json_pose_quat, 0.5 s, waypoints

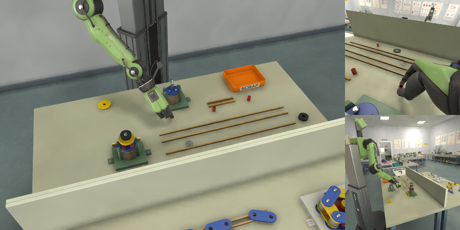R 280 -354 838, 27 33 -91, 78 -62 0, 2, tips 15 35 124, 16 58 125, 7 44 65, -10 42 58. Base. Camera 779 -1080 1749, -39 57 -72, 84 55 -1
{"arm": {"position": [0.280, -0.354, 0.838], "rotation": [0.094, -0.879, -0.424, -0.196], "gripper": 0.002, "thumb": [0.015, 0.035, 0.124], "index": [0.016, 0.058, 0.125], "middle": [0.007, 0.044, 0.065], "ring": [-0.010, 0.042, 0.058]}, "base": [0.000, 0.000, 0.000]}

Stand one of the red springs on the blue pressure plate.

{"arm": {"position": [0.287, -0.316, 0.894], "rotation": [0.101, -0.864, -0.454, -0.192], "gripper": 0.000, "thumb": [0.016, 0.040, 0.122], "index": [0.017, 0.052, 0.123], "middle": [0.006, 0.044, 0.064], "ring": [-0.010, 0.041, 0.058]}, "base": [0.000, 0.000, 0.001]}
